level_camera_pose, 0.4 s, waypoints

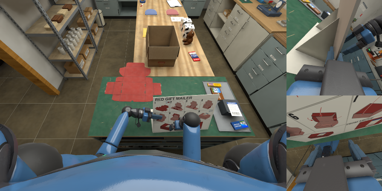R 229 732 200, 0 100 9, 100 0 0, 90. L 114 716 278, 97 22 -6, 6 -49 -87, 7. Base. Head 0 58. Camera 849, 0 85 53, 100 0 0
R557683300500600509600500500090 L529679319597522494506451413007 B500500500 E500500

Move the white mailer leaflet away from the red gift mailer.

L529675319597522494506451413000
